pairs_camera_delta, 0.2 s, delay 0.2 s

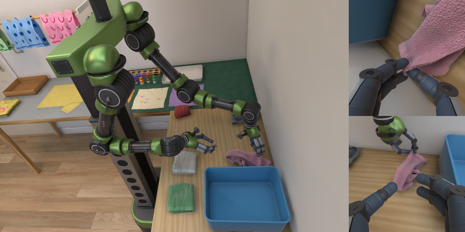R 184 141 1150, 94 21 28, 10 60 -80, 28, tips 0 -23 146, 12 22 146, -12 22 147. L 433 186 1187, 33 94 4, -13 1 99, 0, tips 0 8 146, 12 -6 148, -12 -5 147. Base. Camera 1062, -17 -73 -66

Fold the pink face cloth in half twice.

R: position x=+0 y=+0 z=+0 grip=+1 thumb thumb_x=+0 thumb_y=+0 thumb_z=+0 index index_x=+0 index_y=+0 index_z=+0 middle middle_x=+0 middle_y=+0 middle_z=+0 | L: position x=-14 y=-36 z=-8 rotation rx=-6.5 ry=-4.4 rz=-6.3 thumb thumb_x=+0 thumb_y=-19 thumb_z=-10 index index_x=+0 index_y=+16 index_z=-7 middle middle_x=+0 middle_y=+14 middle_z=-6 | base forward=+0 left=+0 turn_left=+0.0
